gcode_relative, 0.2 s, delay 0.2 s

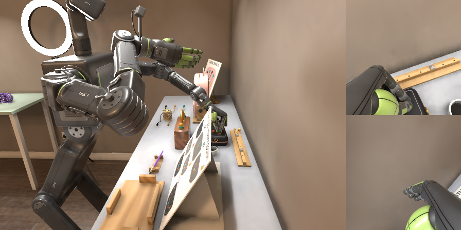R 408 -21 509, 45 89 -1, 82 -42 -38, 96, tips 15 -12 123, 21 106 124, 4 106 125, -13 107 122, -28 104 102. L 552 230 75, 4 -40 -92, -100 -5 -2, 0, tips 15 -37 125, 17 -47 124, 6 -43 70, -10 -41 62, -22 -40 57. Base. Camera 476 -871 577, -14 93 -35, 99 13 -5

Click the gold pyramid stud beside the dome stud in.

T1 G91 G1 X2.5 Y0.6 Z-0.8
T2 G91 G1 X3.9 Y2.7 Z16.6 A0.7 B0.1 C0.0 S0.0
T2 M100 (thumb) -0.1 7.5 1.3
T2 M100 (index) -1.1 -5.0 1.9
